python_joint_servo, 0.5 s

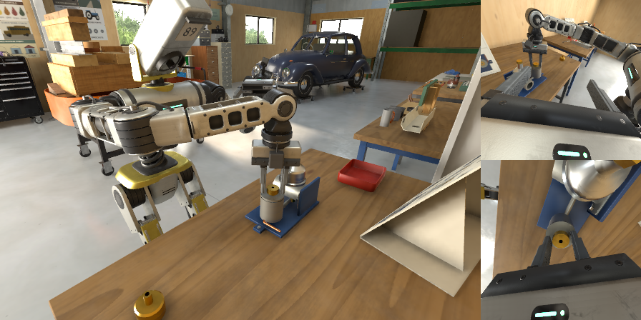R joints 95 5 -85 63 -88 97 -70, 513 5 984, 0 -1 -100, 78 62 0, 37. L joints -11 50 56 143 -52 71 -22, 272 212 1146, 44 -88 -18, -90 -44 -4, 110. Torso joints 374. Base. Camera 808 -442 1317, -60 67 -43, 74 67 0
right.servo_j([1.664, 0.082, -1.487, 1.097, -1.531, 1.700, -1.219])
right.gripper.move(0.037)
left.servo_j([-0.183, 0.871, 0.970, 2.495, -0.908, 1.243, -0.380])
left.gripper.move(0.110)
torso.move(0.374)
base.move(0.000, 0.000, 0.000)

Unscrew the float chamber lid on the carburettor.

right.servo_j([1.668, 0.087, -1.500, 1.102, -1.520, 1.687, -0.018])
